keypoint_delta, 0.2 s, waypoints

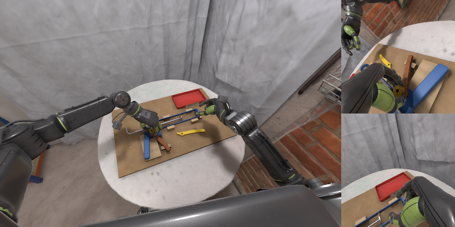R 139 476 397, -68 66 32, 43 0 90, 22, tips 15 21 124, 16 73 125, 7 44 74, -10 40 66, -21 39 60. L -94 559 323, 0 100 0, -99 0 14, 19, tips 15 -30 124, 24 -62 125, 6 -66 126, -10 -41 58, -21 -41 52. Base. Head -9 52. Camera 626, 0 79 61, 100 0 0

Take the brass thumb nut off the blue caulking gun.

R500500500501501504497501496t500500499i500500500m500499500r500500500l500500500 L501500499517500482483500518t502485496i499507498m499510496r499499498l500499499 B500500500 E499500
